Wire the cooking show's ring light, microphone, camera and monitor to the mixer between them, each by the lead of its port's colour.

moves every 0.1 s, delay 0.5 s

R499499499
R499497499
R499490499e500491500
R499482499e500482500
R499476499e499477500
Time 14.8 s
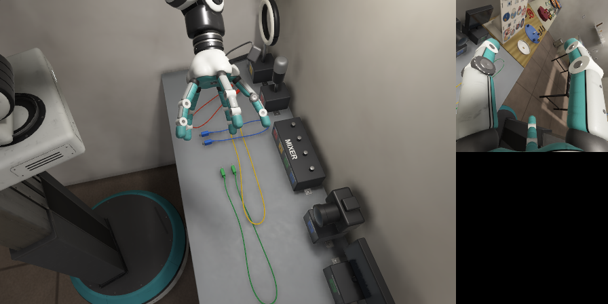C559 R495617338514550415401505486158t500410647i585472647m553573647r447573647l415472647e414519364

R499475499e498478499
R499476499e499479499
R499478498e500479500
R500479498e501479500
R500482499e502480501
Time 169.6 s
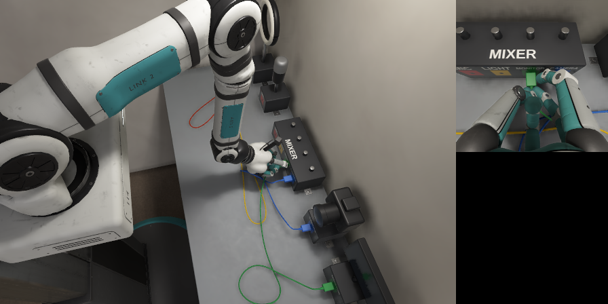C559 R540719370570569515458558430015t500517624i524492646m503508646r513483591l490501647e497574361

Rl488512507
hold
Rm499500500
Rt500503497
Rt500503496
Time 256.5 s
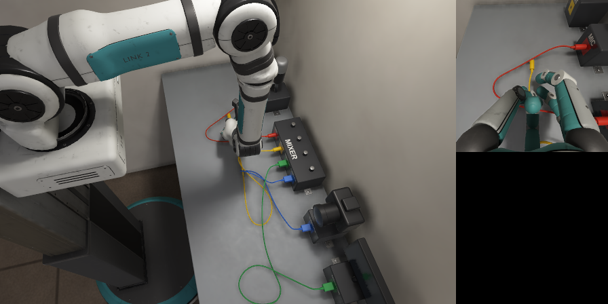C559 R504715408487567573568560457020t500516624i523492647m510513647r513483591l485495647e503571360

R493508531
R493513529
R494517523501501500500
R496518513
R498516506
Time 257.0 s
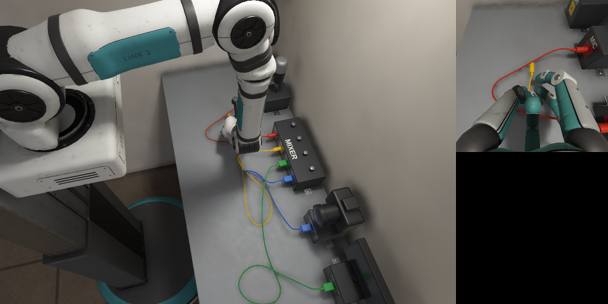C559 R504716412487567573568560457020t500516625i523492647m510513647r513483590l485495647e502572363

R499512502
R499508500
R499504499
hold
Rm499501500l499501500
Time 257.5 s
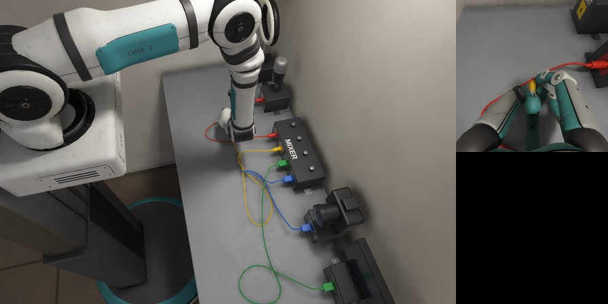C559 R501724426487567573567560457020t500516624i523492647m510513647r513483591l485495647e498581374

Rm498502500
Ri492503500m492492498l510505498
Rm487485489l519507489
Ri493502499l517507489
Rm489489489l514508489
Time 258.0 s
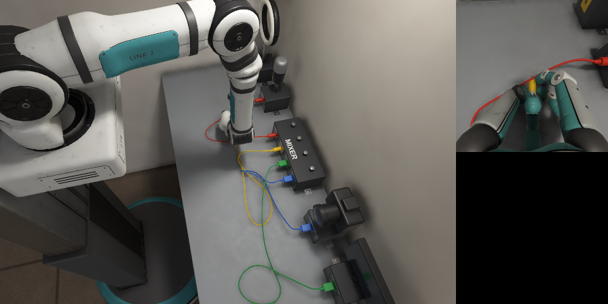C559 R501728427487567574567560457020t500516625i523492647m510512646r513483590l485494646e498585375

Rm488491491
Rl512510491
Rl512509491
hold
hold
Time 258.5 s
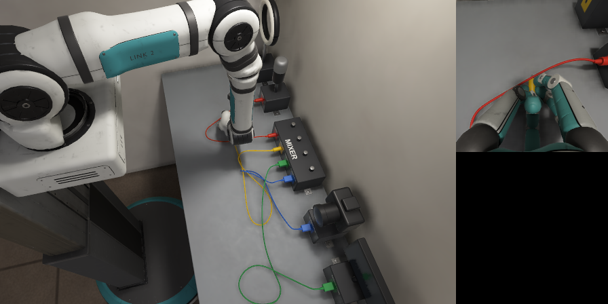C559 R501728427487567573567560457017t500516625i516495647m509508646r513483591l490494646e498585375

hold
R502497489
R503492480500501500500
R502478483500506500500
R499466492500512500500
R495468506500516500500
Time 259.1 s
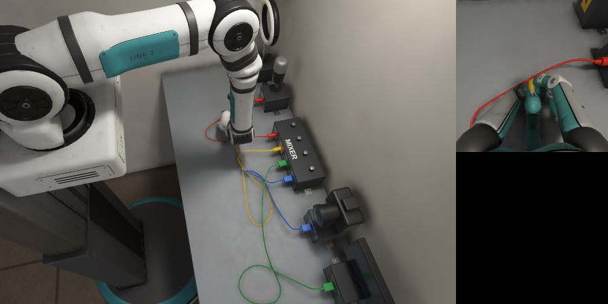C559 R501728427487567573567560457017t500517624i516495646m509509645r513483591l489495645e498585375

R492478516499518500500
R491488523499518500500
R490494525500519500500
R490497525500519500500
R490497525500519499500
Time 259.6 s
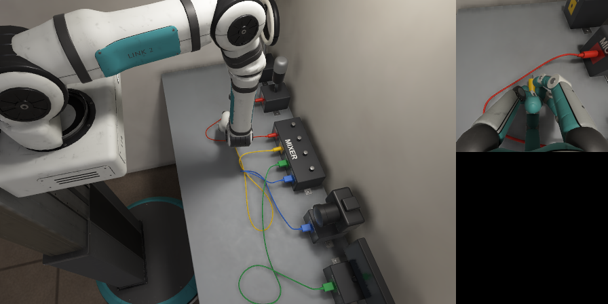C559 R502719421494567574563560451017t500517624i516495646m509509645r513483591l489495645e500576371

R490496525500519499500
R490497525500520500500
R491497526500520500500
R492497527500519499500
R495498528500519499500
